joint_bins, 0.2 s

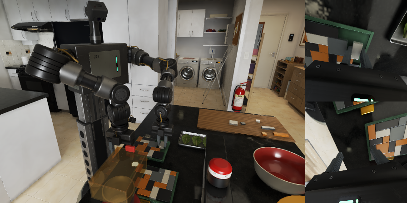R joints 101 28 -125 103 -59 3 -129, 512 -236 1011, 0 0 -100, 93 37 0, 82. L joints 84 -3 -112 67 -67 2 94, 545 17 939, 0 0 -100, 93 37 0, 25. Torso joints 882. Base. Camera 1000 -621 1496, -59 72 -36, 77 63 0

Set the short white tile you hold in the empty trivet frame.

128 128 128 128 128 128 128 190 126 126 127 124 129 128 126 48 128 128 128 128
